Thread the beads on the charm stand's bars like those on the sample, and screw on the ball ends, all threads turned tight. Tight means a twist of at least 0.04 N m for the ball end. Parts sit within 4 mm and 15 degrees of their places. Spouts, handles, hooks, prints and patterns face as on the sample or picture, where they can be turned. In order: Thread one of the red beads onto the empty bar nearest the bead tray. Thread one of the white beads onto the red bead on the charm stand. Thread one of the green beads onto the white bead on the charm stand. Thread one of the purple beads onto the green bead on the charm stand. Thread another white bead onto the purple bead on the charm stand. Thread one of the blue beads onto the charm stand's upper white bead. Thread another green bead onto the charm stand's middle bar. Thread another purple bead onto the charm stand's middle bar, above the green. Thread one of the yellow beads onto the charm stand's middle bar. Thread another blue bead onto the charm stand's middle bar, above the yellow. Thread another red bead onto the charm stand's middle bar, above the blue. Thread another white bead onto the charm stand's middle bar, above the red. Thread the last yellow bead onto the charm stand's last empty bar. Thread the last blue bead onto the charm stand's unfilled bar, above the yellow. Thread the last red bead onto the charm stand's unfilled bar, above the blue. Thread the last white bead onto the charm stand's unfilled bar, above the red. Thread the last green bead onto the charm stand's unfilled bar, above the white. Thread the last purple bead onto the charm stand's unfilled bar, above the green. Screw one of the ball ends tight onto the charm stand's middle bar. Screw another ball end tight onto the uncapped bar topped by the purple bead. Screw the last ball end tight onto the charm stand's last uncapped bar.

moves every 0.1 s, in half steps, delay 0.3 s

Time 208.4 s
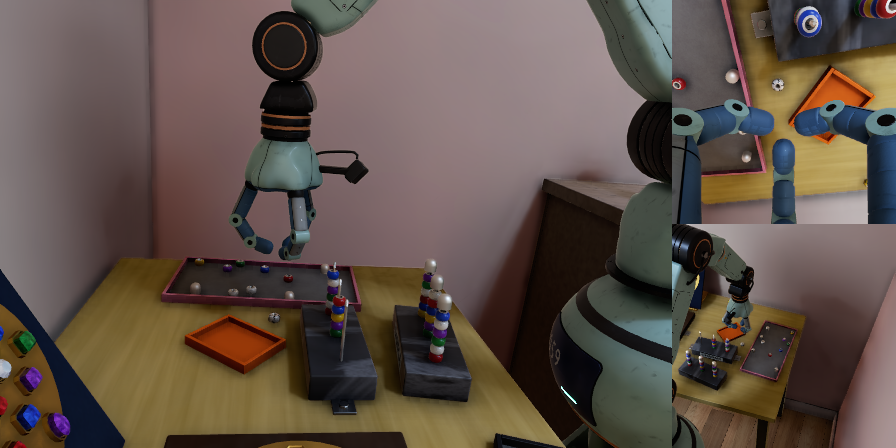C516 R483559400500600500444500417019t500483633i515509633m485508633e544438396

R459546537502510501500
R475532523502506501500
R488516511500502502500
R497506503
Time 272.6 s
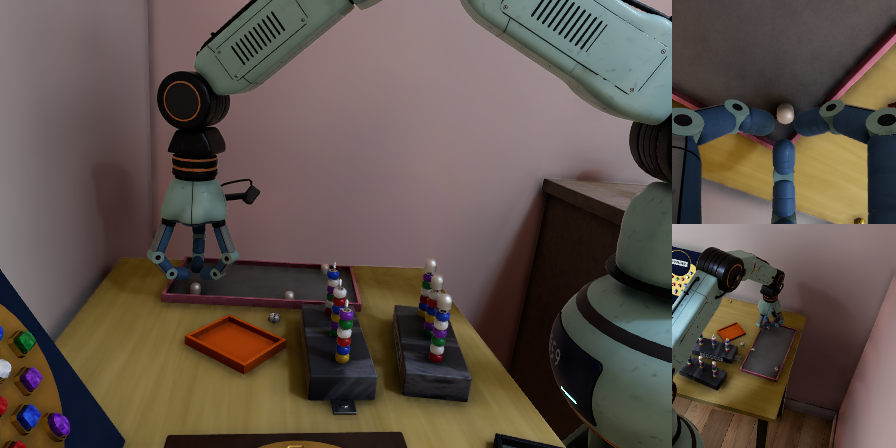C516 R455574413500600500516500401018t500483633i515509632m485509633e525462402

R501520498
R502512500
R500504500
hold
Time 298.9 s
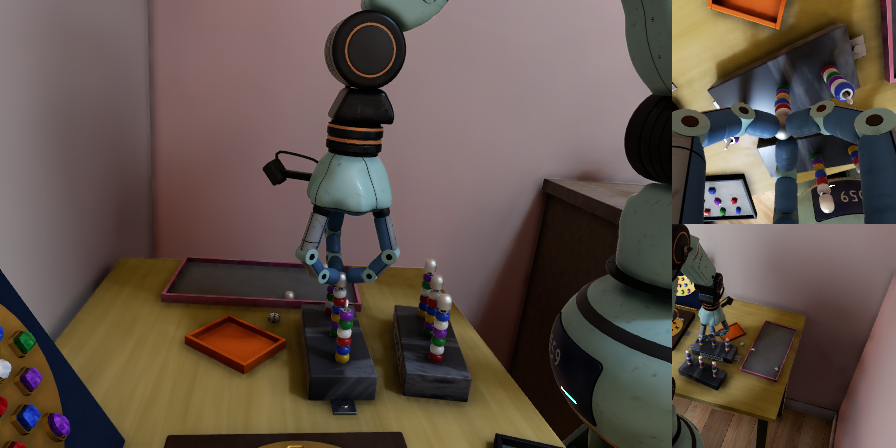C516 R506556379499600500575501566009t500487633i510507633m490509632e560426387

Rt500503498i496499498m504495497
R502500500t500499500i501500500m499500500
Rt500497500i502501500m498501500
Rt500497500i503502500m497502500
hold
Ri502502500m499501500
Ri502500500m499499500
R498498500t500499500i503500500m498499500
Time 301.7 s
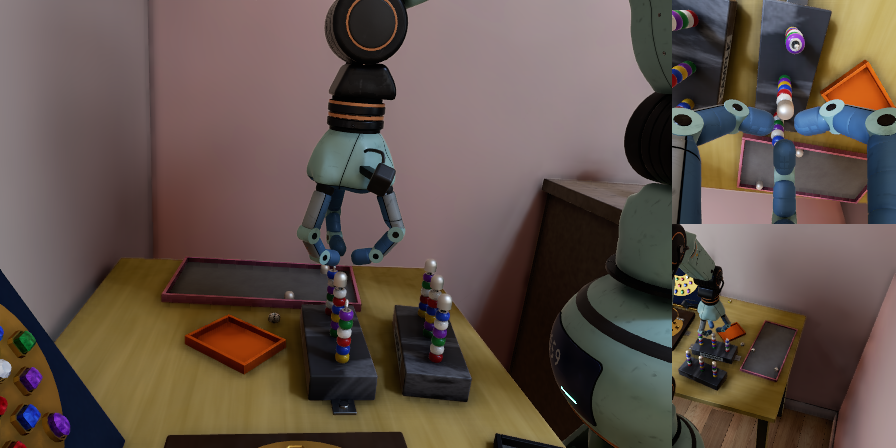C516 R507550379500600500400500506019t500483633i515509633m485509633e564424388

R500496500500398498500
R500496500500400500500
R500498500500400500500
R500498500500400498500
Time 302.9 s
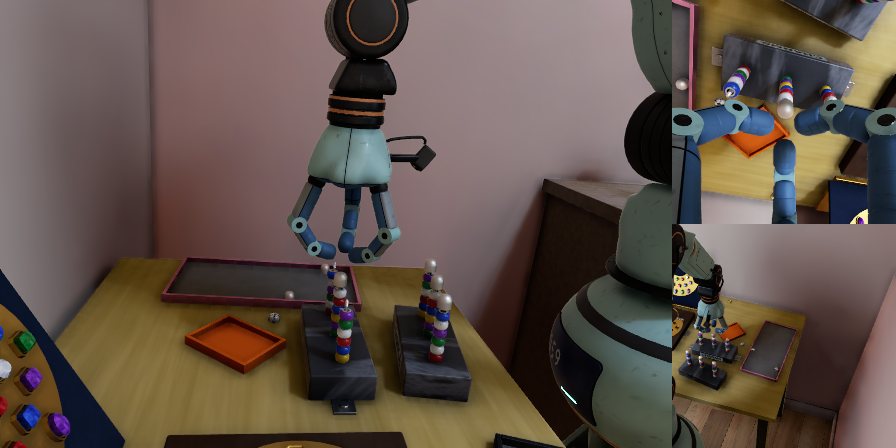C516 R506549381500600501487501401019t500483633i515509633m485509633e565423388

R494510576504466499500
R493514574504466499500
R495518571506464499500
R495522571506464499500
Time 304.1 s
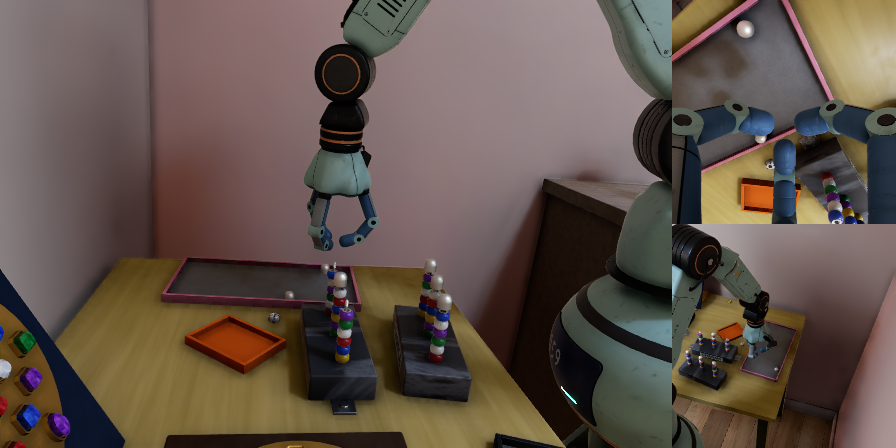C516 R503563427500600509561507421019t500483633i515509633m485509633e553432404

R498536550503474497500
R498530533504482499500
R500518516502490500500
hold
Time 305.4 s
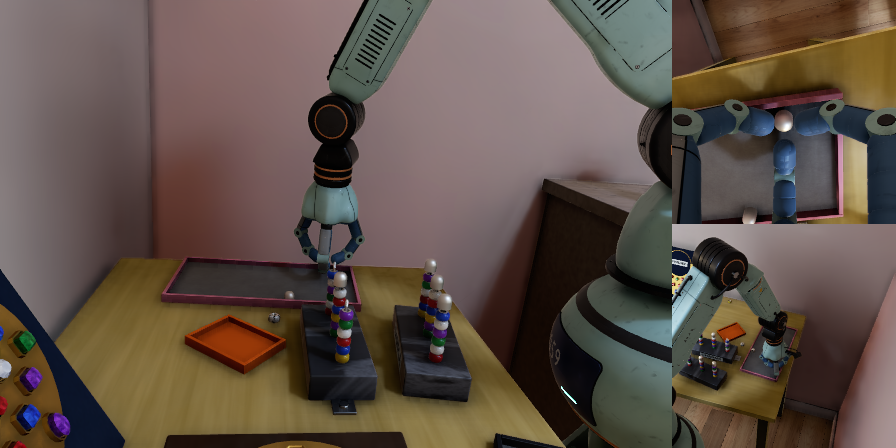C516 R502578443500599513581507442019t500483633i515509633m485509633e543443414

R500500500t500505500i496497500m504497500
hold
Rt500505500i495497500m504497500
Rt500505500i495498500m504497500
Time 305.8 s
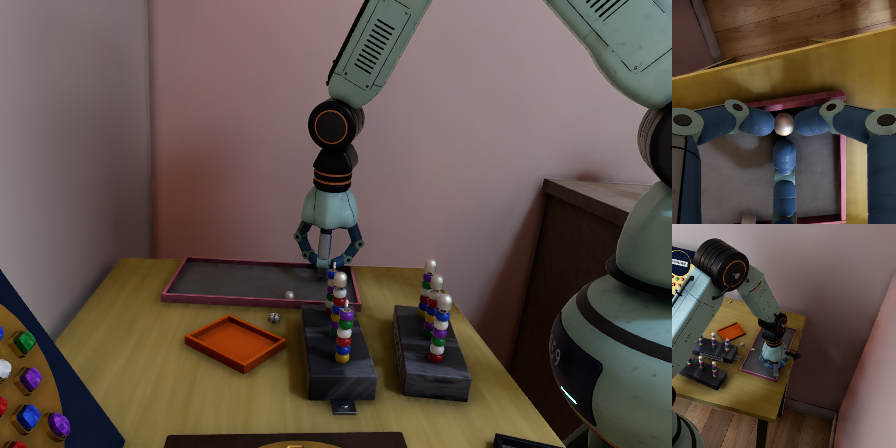C516 R502579442500599513581507442019t500483633i515509633m485509633e543443414

Rt500505500i495498500m504498500
Rt500501499i498499498m502499499
Rt500501498i497498497m503498497
hold
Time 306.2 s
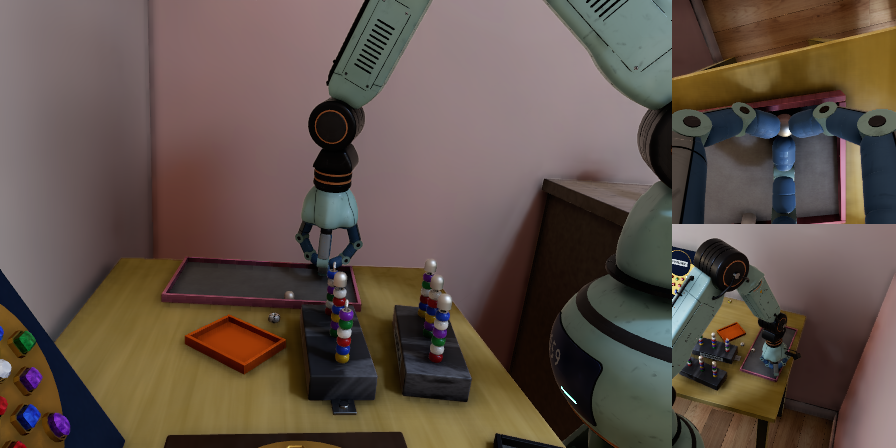C516 R502578443500599513581507442009t500488633i511506634m489506633e543443414

hold
hold
R500482492500498500500
R501462477500494500500
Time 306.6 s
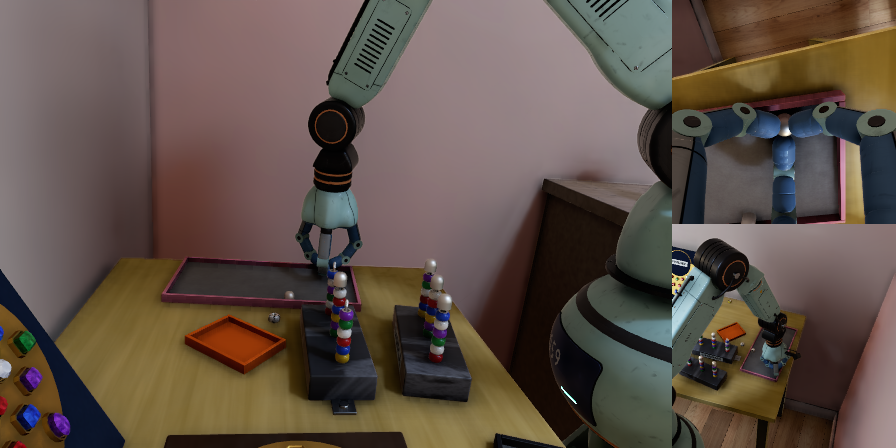C516 R502578442500599513581507442009t500488633i511506633m489506633e543443414

R505448452498486499500
R507444428495480497500
R508442416495476497500
R510444413495476497500
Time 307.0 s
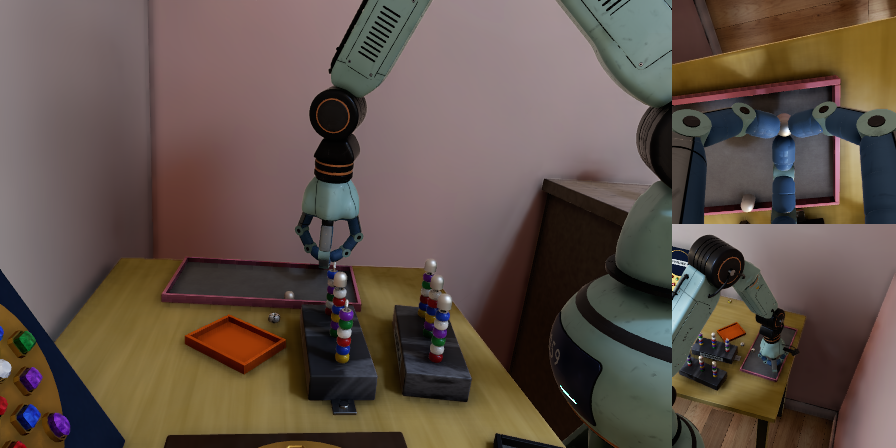C516 R502572437500599512584507447009t500488633i511506633m489506633e547438410

R509444411495476497500
R507446412495474497500
R509452409495474497500
R510458405493474498500
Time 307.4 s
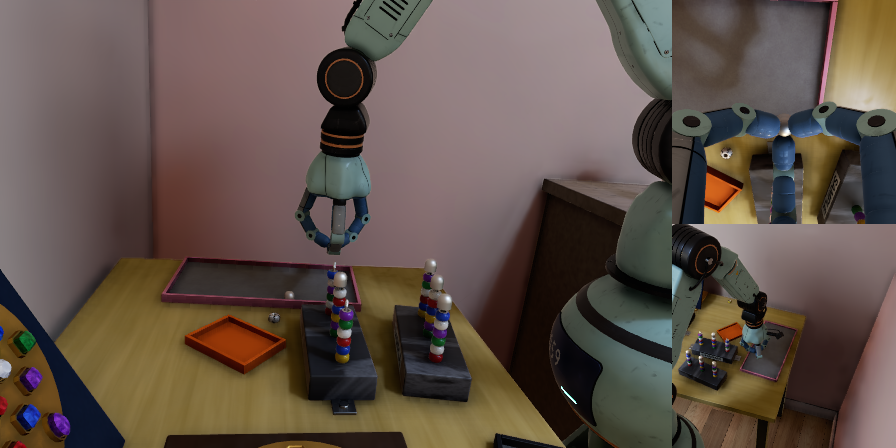C516 R504559418499600509593504462009t500488633i511506633m489506633e557429400

R509468403493476498500
R508474399493476498500
R508484397493474498500
R510494397494474499500
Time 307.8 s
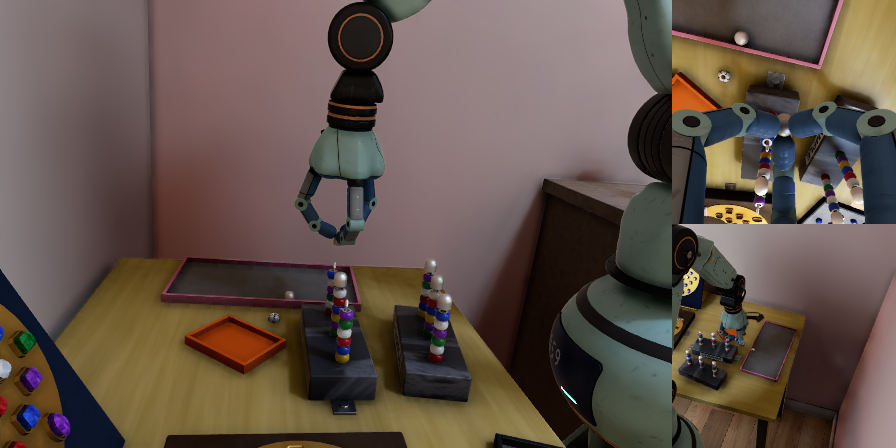C516 R506550397499600506598502481009t500488633i511506633m489506633e565424392

R509500401496476499500
R508504407496478499500
R505516435496484499500
R502524465496492499500
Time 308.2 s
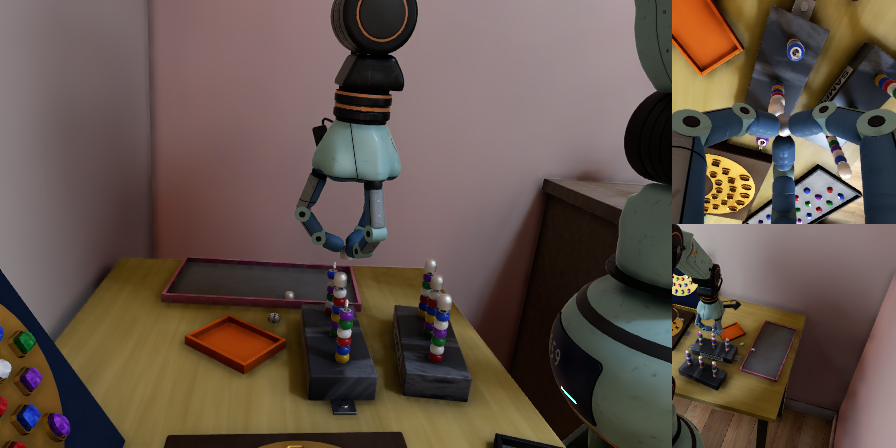C516 R508547375499600503600501500009t500488633i511506633m489506633e567423386

R501516487
R501506496
hold
R500500500
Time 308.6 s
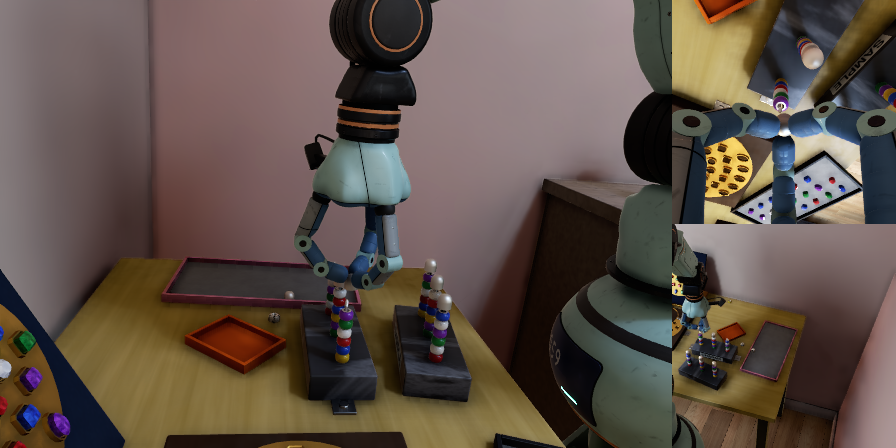C516 R509551366500600501600500507009t500488633i511506633m489506633e564424383

hold
R498504500
R496508501
R496510501
R496510501
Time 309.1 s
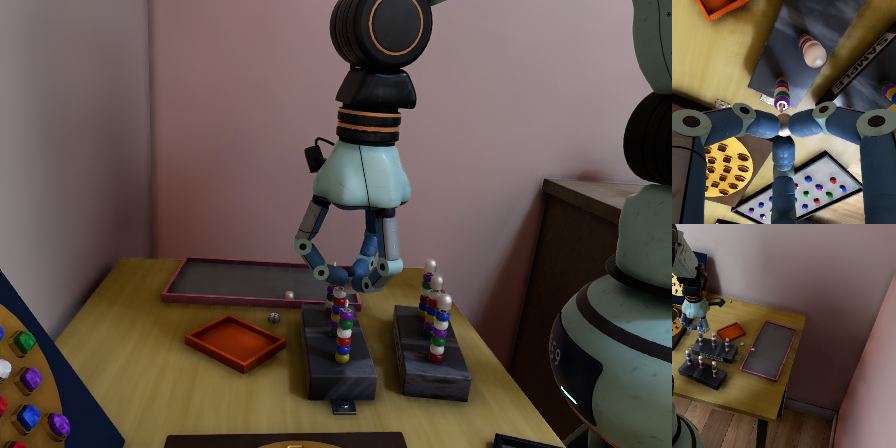C516 R509551366500600500600500507009t500488633i511506633m489506633e564424383

R498510500
R498508500
R500508500
R500510500
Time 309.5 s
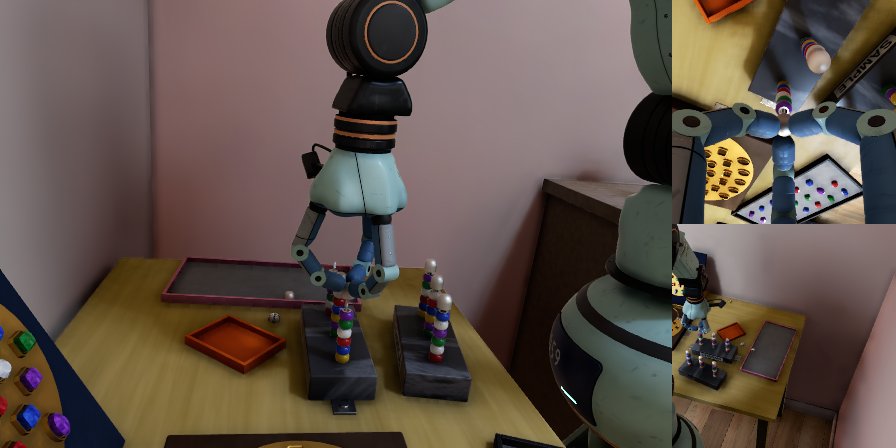C516 R508553366500600500600500507009t500488633i511506633m489506633e562425383

R500510500
R500498500
R500498500
hold
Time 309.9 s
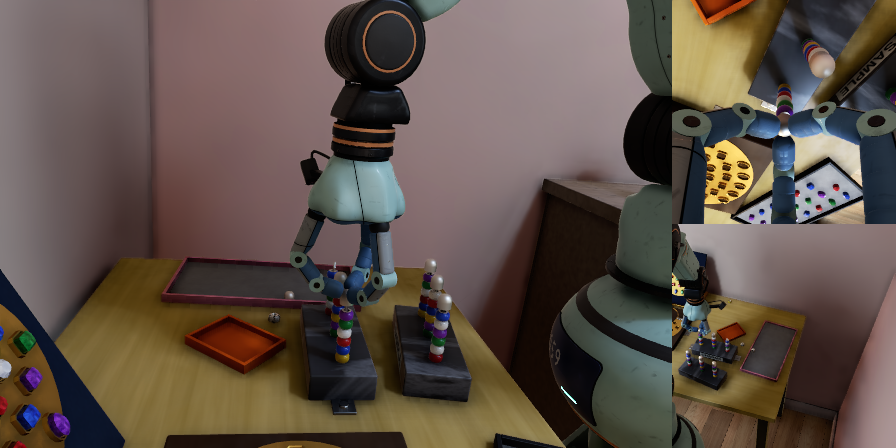C516 R508555366500600500600500507009t500488632i511506633m489506633e561426382

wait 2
Ri498499499
R500500500500504500500
R500500500500540500500
R500502500500584500500
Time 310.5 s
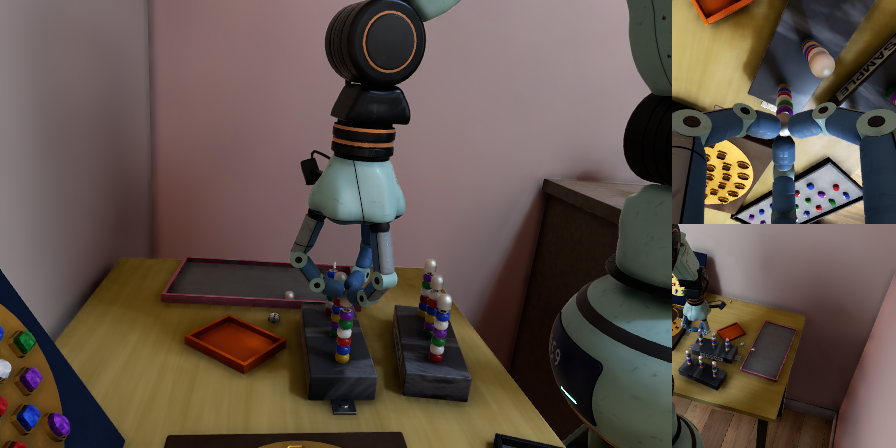C516 R508555366500600500600500507009t500488632i511506633m489506633e561426383

R500502500500606500500i497499498
R500500500500610500500
R498502500500610500500t500502499i496498498
R498502500500608502500
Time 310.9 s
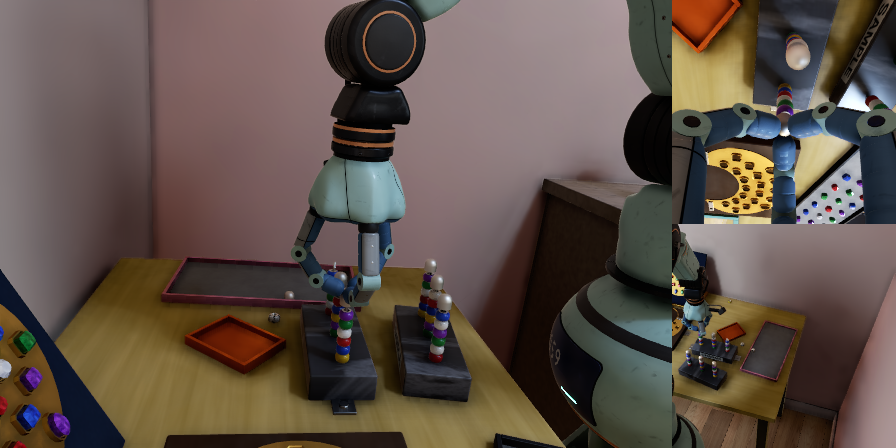C516 R508555366500600500590500457009t500488633i511506633m489506633e561426383

R500500500500612502500m504498498
R500502500500612500500
R498502500500610500500
R498502500500608500500t500502498
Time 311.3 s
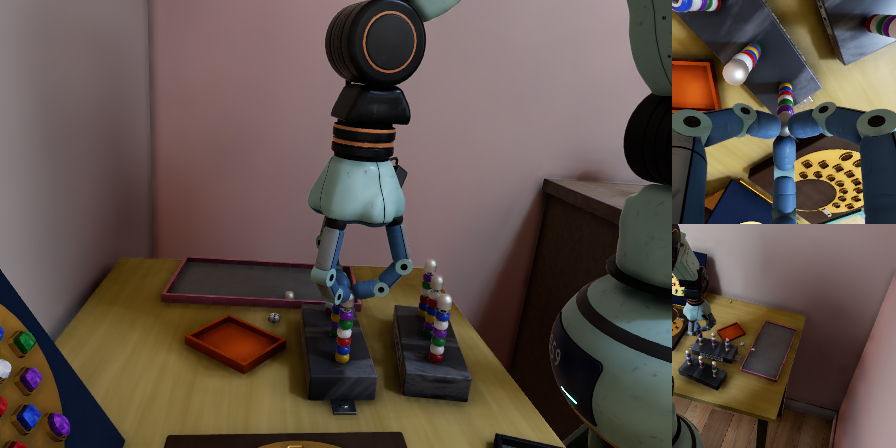C516 R508555366499600500529500404008t500488633i511506633m489506633e561426383

R498502500500612500500
R499502502500612500500
R500502502500610500500
R500502500500610500500
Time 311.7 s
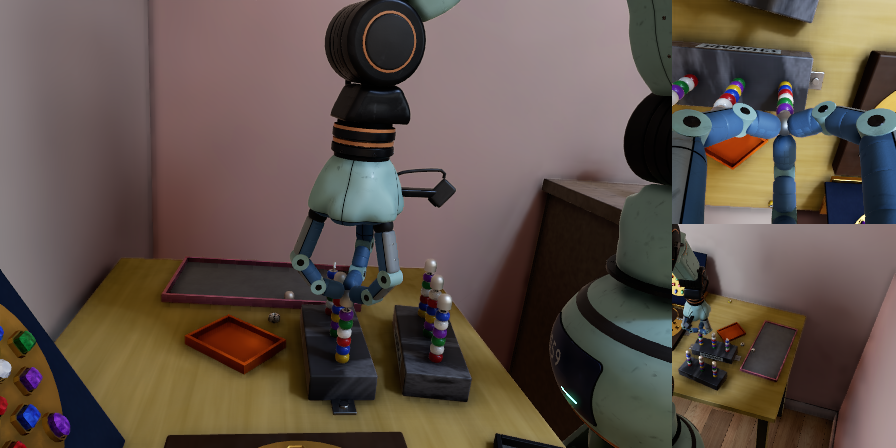C516 R508555366500600500449500414008t500488632i511505633m490506633e561426383

R500502500500610500500i495500498m502497498
R500502500500608500500
R500502502500608500500
R499502502500610500500
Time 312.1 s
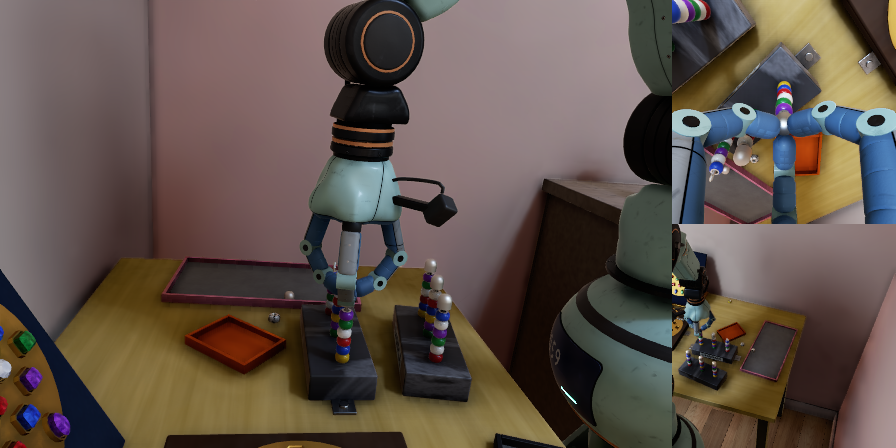C516 R508555366500600500402500481008t500488632i511505633m490506633e561426383

R500502502500610500500
R500502502502610500500
R500502502502610500500
R500502500500610502500
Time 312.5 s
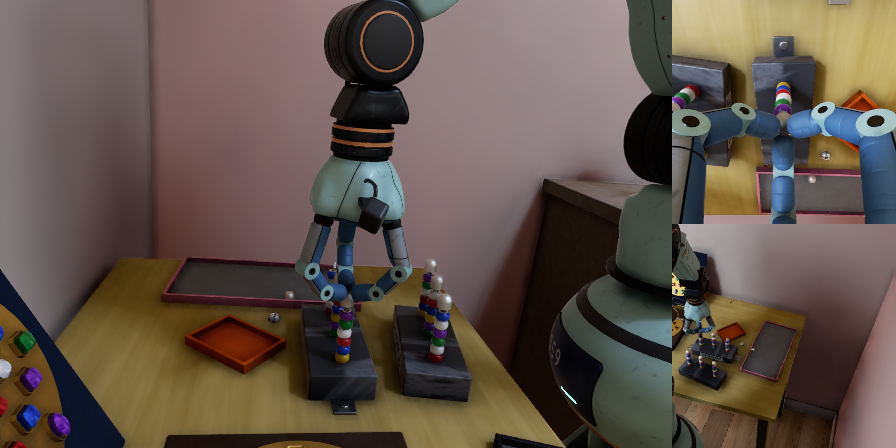C516 R508555366500600499419501559008t500488632i511505633m489506633e561426383

R500502502500610502500
R500502502500608500500
R500502500500610500500
R500502500500610500500
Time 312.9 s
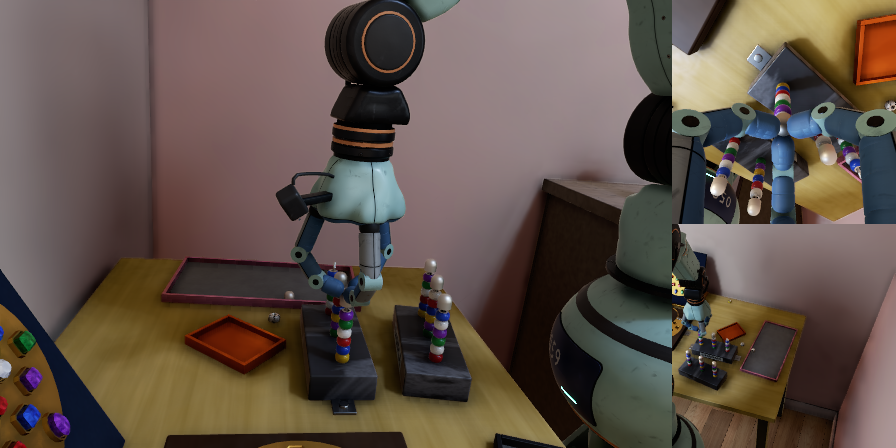C516 R508555366500600500489500599008t500488632i510506633m489505633e561426383

R500502500500610500500
R500502500500604500500t500502499i497498498m504498497
R500502500500568500500
R500502500502526500500
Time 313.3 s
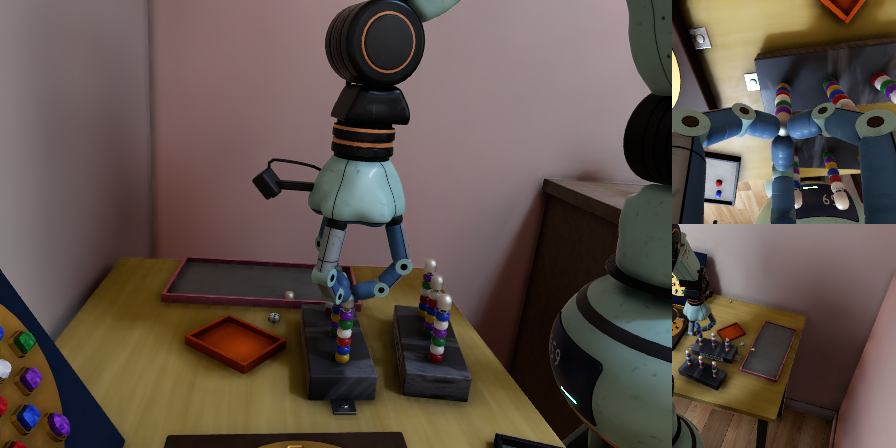C516 R508555366500600499567501575008t500488632i510506633m489505633e561426383

hold
hold
Ri498499498m503499498
Rt500501499i499499499m501499499
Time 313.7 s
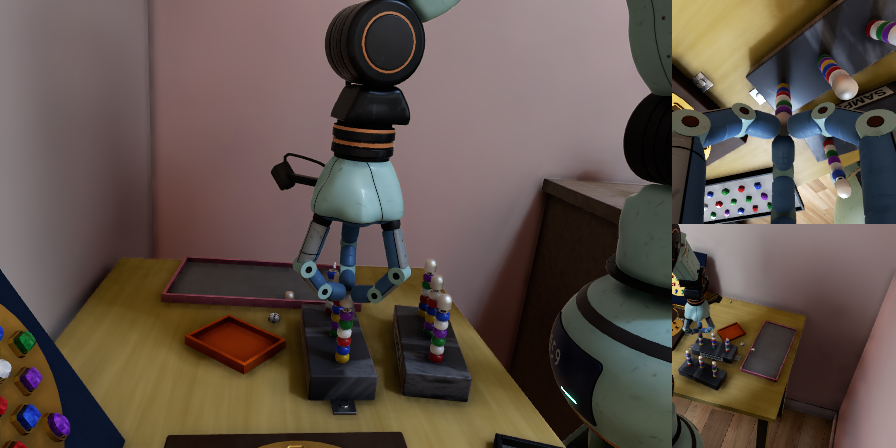C516 R508555366500600500586500551008t500488632i510506633m489506632e561426383

Rt500499500i501500500m499500500
R500500500t500497500i503502500m497502500
Rt500497500
hold
R498500500500496500500
R500500500500462500500
R500500500498420500500
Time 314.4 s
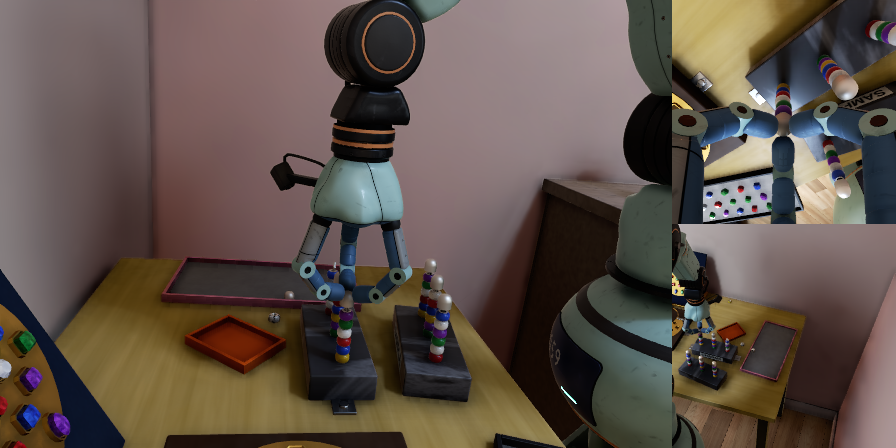C516 R508555366500600500586500551014t500485632i513507632m487507632e561426383

R500500500498400500500t500499501
R500500500500398500500
R500500500500398500500
R500500500500398500500
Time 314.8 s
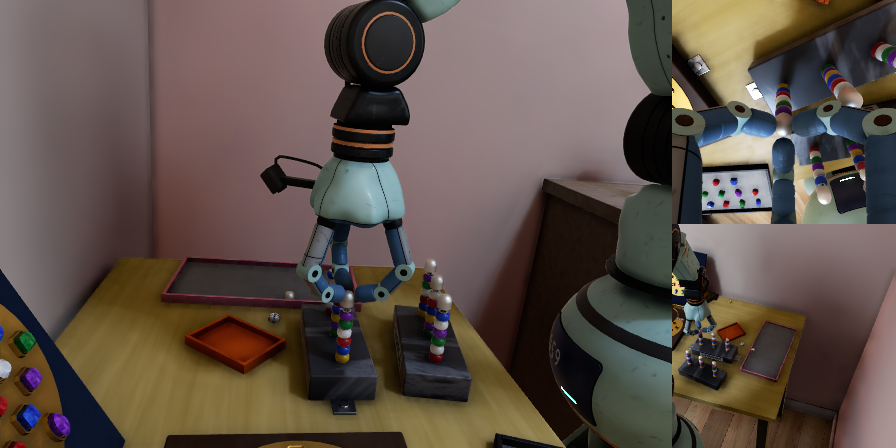C516 R508555366500600499559501581015t500485632i513508632m486508632e561426383

R500500500500398500500
R500500500500396498500
R500502500500396498500
R500502500500398500500
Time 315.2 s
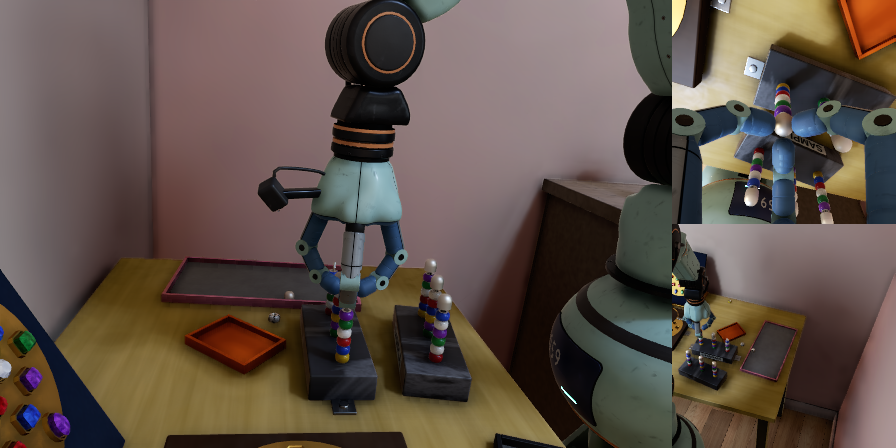C516 R508555366500600500486500599016t500484633i513508632m486508632e561426383

R500500500500398500500
R500500500500396500500
R500500500500396498500
R500500500500396498500
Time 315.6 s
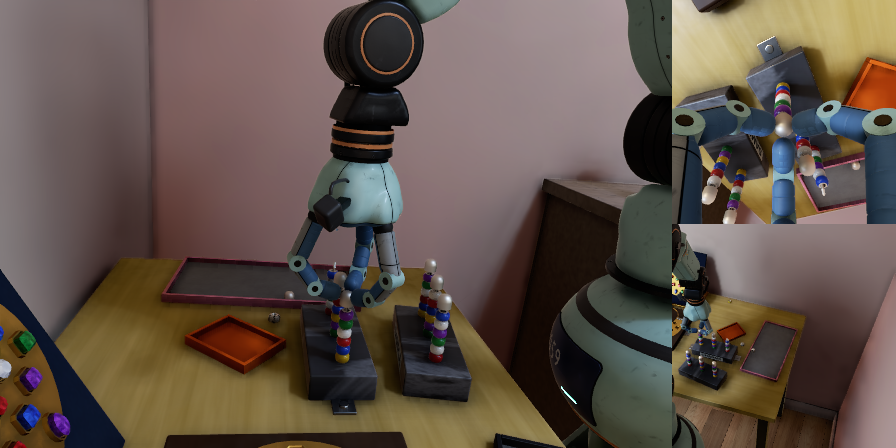C516 R508555366500600500420500560016t500484633i513508632m486508632e561426383

R500500500500398500500
R500500500500398500500
R500500500500396498500
R500500500500396498500
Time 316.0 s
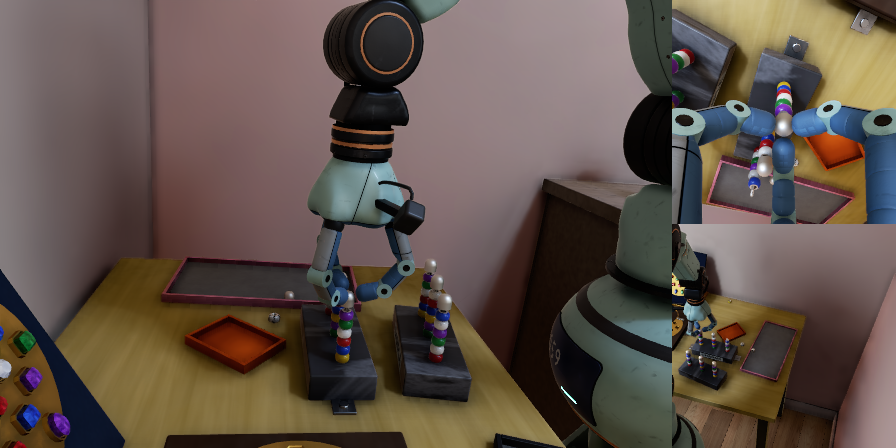C516 R508555366500600500401500486016t500484633i513508632m486508632e561426383

R500500500500398500500
R500500500500398500500
R500500498500396500500
R500502498500398500500
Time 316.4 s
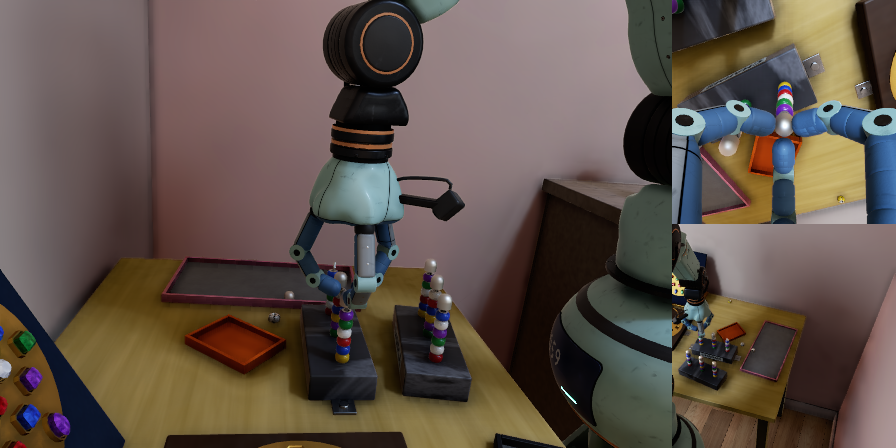C516 R508555366500600500439500421016t500484633i513508632m486508632e561426382

R500502500500398498500
R500500500500396498500
R500500500500396500500
R502500500500396500500
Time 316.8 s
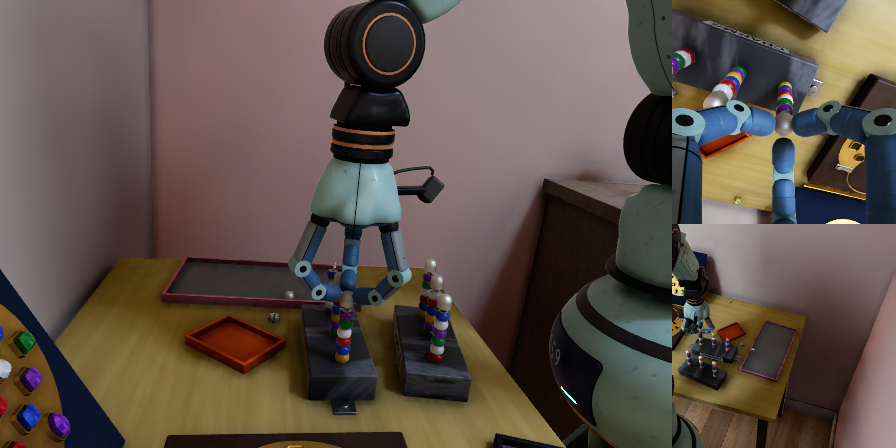C516 R508555366500600500512500401016t500484633i513508632m486508632e561426382

R502500500500396500500
R500500500500398500500
R500500500500398500500
R500500500500402500500t500505500i496498500m504498500
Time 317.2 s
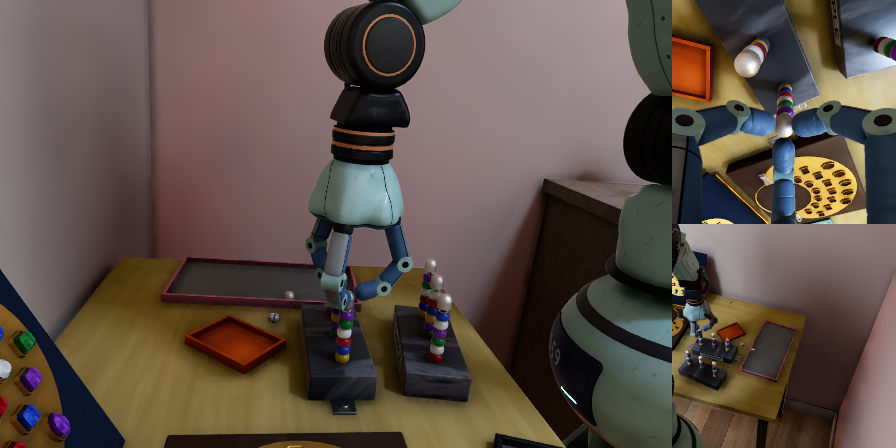C516 R508555366500600500579500439016t500484633i513508632m486508632e561426382

R500500500500436500500
R500502500500476500500t500505500i496498500m504498500
Ri499500500m504498500
R500502500t500501499i499499499m501500499
